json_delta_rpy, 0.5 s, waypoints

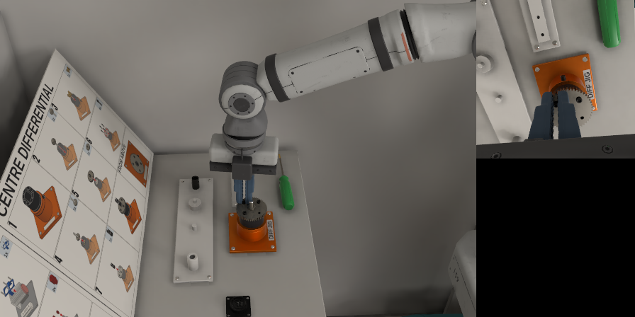R 595 -53 78, 1 0 -100, -99 11 -1, 5. Base. Camera 595 675 794, 1 -76 -65, -100 0 -2

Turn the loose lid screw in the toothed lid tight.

{"arm": {"position": {"x": -1.0, "y": -0.7, "z": -0.3}, "rotation": {"roll": 0.2, "pitch": 0.5, "yaw": 0.5}, "grip": 0.18}}
